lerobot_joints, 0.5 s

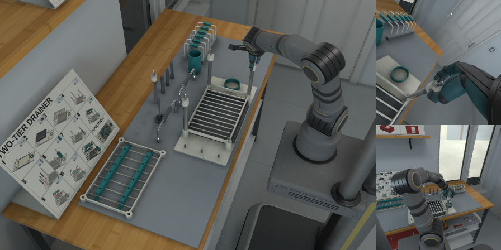R joints 110 -22 78 123 -15 45 73, 350 -225 205, 1 0 -100, -6 -100 0, 30, tips 13 18 104, 20 60 105, 5 61 105. Torso joints 575. Base. Camera 156 947 1141, 25 -63 -74, -93 -37 0
{"j1.pos": 110.3, "j2.pos": -22.3, "j3.pos": 78.1, "j4.pos": 123.0, "j5.pos": -15.3, "j6.pos": 45.0, "j7.pos": 73.5, "grip.pos": 38, "thumb_x.pos": 13.0, "thumb_y.pos": 17.6, "thumb_z.pos": 104.1, "index_x.pos": 19.8, "index_y.pos": 60.2, "index_z.pos": 104.9, "middle_x.pos": 5.5, "middle_y.pos": 61.0, "middle_z.pos": 105.3, "t1.pos": 575.5, "forward.pos": 0.0, "left.pos": 0.0, "turn_left.pos": 0.0}

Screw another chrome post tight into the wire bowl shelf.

{"j1.pos": 54.1, "j2.pos": -12.7, "j3.pos": 12.1, "j4.pos": 133.5, "j5.pos": 14.3, "j6.pos": 22.4, "j7.pos": -15.5, "grip.pos": 38, "thumb_x.pos": 12.8, "thumb_y.pos": 17.8, "thumb_z.pos": 104.2, "index_x.pos": 19.8, "index_y.pos": 60.3, "index_z.pos": 104.8, "middle_x.pos": 5.4, "middle_y.pos": 61.3, "middle_z.pos": 105.3, "t1.pos": 575.4, "forward.pos": 0.0, "left.pos": 0.0, "turn_left.pos": 0.0}
